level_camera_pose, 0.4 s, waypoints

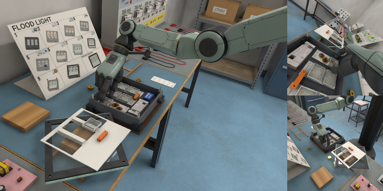R -66 530 755, -3 100 -6, -52 -7 -85, 14, tips 21 53 147, 28 118 150, 7 53 89, -14 49 80. Base. Camera 576, 7 57 82, 99 -13 0
R483632439497600494448493415014t500500500i500500500m500500500r500500500 B500500500

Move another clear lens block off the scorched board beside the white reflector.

R483635438497600494448493415012t500502499i501500500
